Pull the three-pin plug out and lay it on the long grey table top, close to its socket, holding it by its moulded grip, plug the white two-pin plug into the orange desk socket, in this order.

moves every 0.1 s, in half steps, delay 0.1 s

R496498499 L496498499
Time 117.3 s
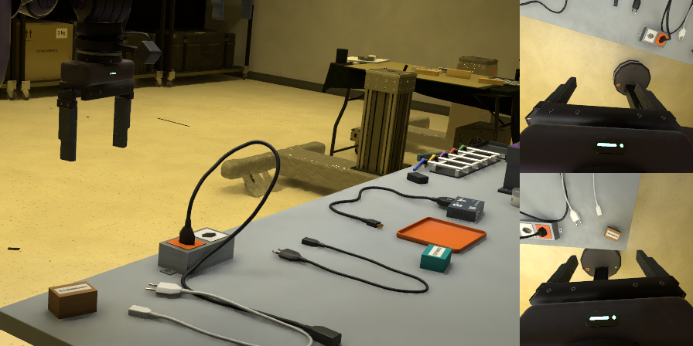C514 R445568533500600500455500410110e378483504 L488525656500600500456500410110e418457687

L496526493495508497500e500510518
L496570483486518490500e499534557
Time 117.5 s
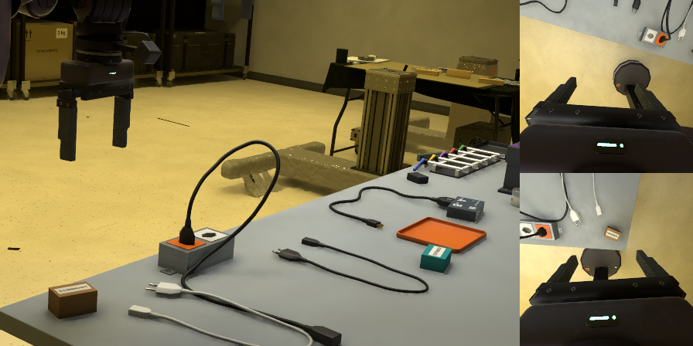C514 R445568533500600500455500410110e378483504 L488527656501600498453499412110e418458689

L493594476481524485500
L494598474479526485500
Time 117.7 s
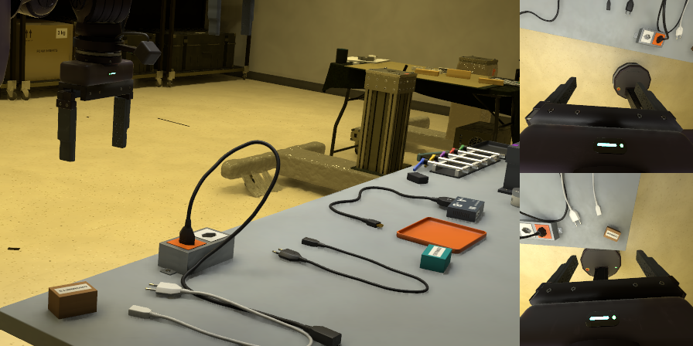C514 R445568533500600500455500410110e378483504 L488538653505599491445496417110e418464698

L493598468479526485500
L489596460479524483500
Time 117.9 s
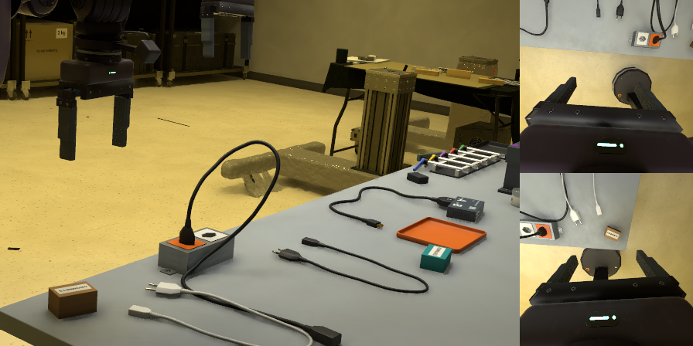C514 R445568534500600500455500410110e378483504 L488549650509598482437492423110e419473707

L485590451478520480500
R497500497 L480584446476518478500e506588551
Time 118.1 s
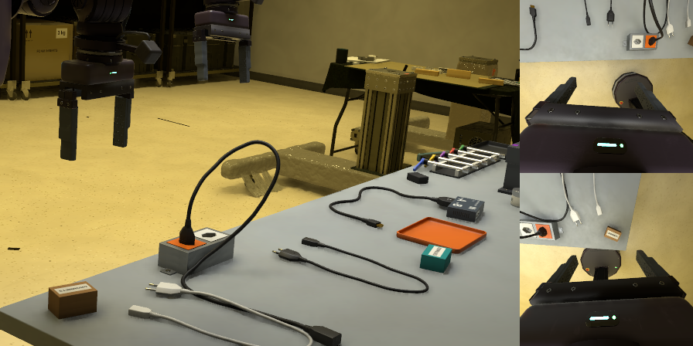C514 R445568533500600500455500410110e378483504 L486560645515595473430491429110e420482713

L477580439477516476500e502584546
L474574434475512474500e500580533
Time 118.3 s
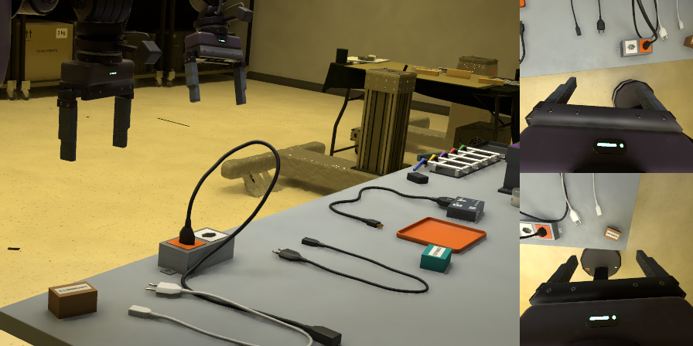C514 R445568533500600500455500410110e378483504 L484569638521591464425491435110e420492718

L472568430476510472500e499562522
L470560425476508472500e506548510
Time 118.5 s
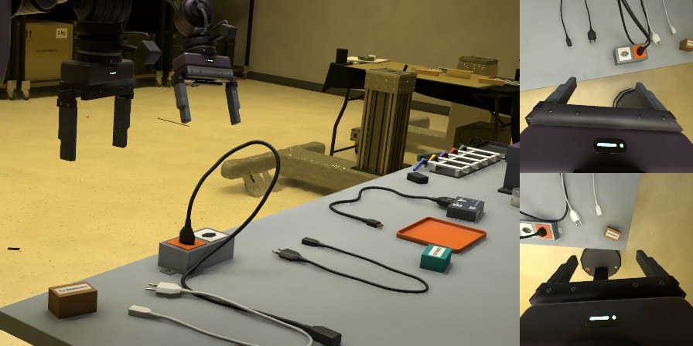C514 R445568533500600500455500410110e378483504 L482577630529584454421493438110e420499721

L471548423478502472500e516550504
L471534421478496470495
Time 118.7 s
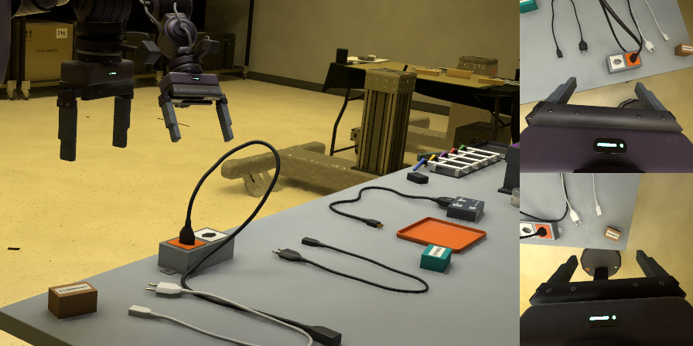C514 R445568533500600500455500410110e378483504 L479582621537576447420496440110e421504722

L471522423478490470500
L472510426478488472479
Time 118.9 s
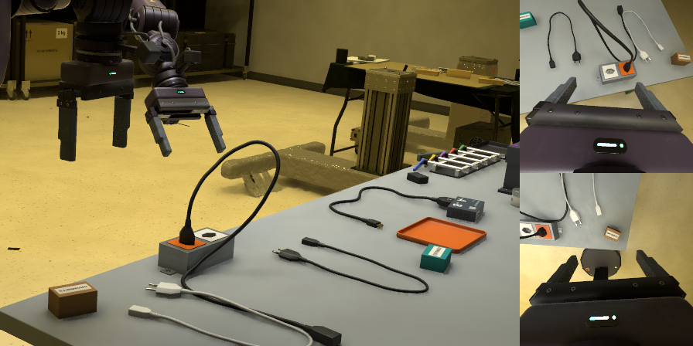C514 R445568533500600500455500410110e378483504 L476585612547567442422500437110e423513722

L473510430480486473500
L476516437479484475500
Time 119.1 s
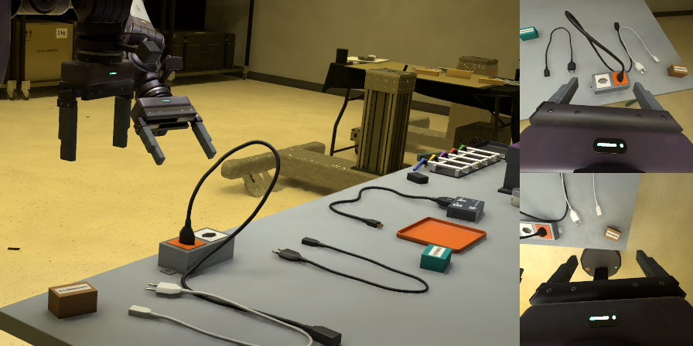C514 R445568533500600500455500410110e378483504 L473586604556557440426503433089e424527721

L477524443478484478477
L477534451480484481500
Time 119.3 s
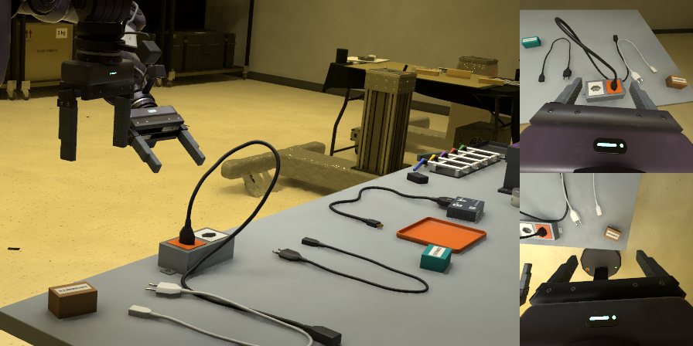C514 R445568533500600500456500410110e378483504 L471588597564547439430502429075e421545718

L485546457480482479473
L510558459480480479500
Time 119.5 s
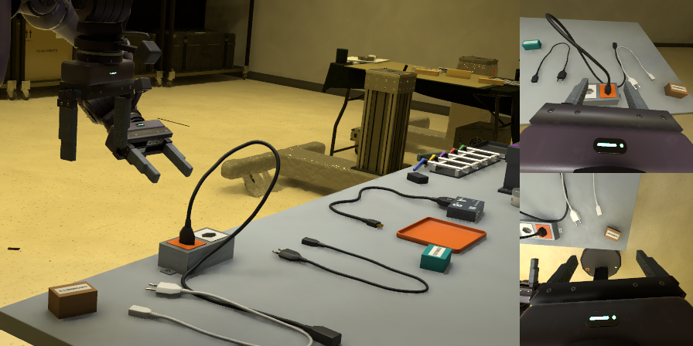C514 R445568533500600500456500410110e378483504 L469593592571538440435501424053e414562711

L525556465482482481500
L517534479491490487500
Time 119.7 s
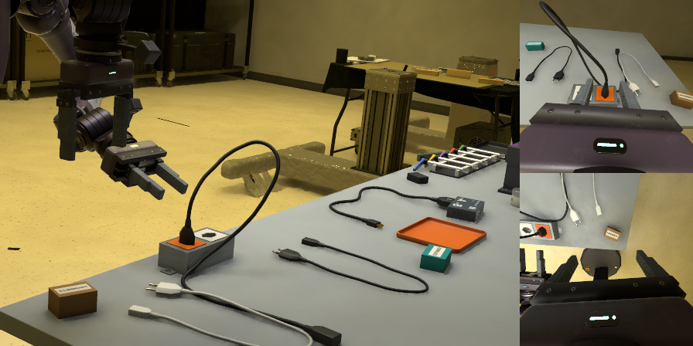C514 R445568533500600500455500410110e378483504 L472599588577528443441500420048e409573703

hold
hold
